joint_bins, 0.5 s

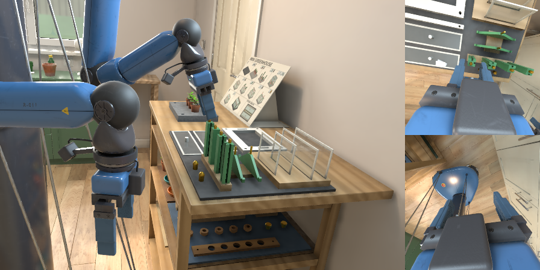R joints 7 -34 131 0 -96 -7, 225 -235 45, 0 0 -100, 0 -100 0, 94. L joints -18 -16 139 -12 -106 31, 366 168 163, 33 10 -94, 30 -96 0, 36. Torso joints 831. Base. Camera 374 -694 393, -2 94 -33, 100 5 8

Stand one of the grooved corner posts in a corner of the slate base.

128 128 128 128 128 128 255 130 127 121 129 136 129 97 128 128 128 128
